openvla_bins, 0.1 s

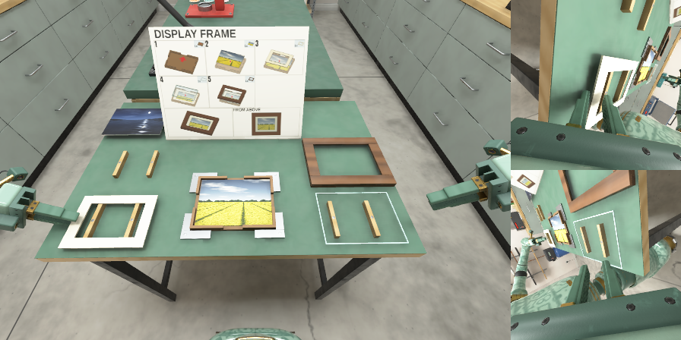R 361 62 448, -78 39 49, 62 47 62, 22. L -421 111 514, 79 36 50, 62 -49 -62, 22. Base. Head 0 52. Camera 499, 0 -62 -79

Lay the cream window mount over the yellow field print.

128 128 128 128 128 128 51 129 128 128 128 128 128 50 128 128 128 128 128
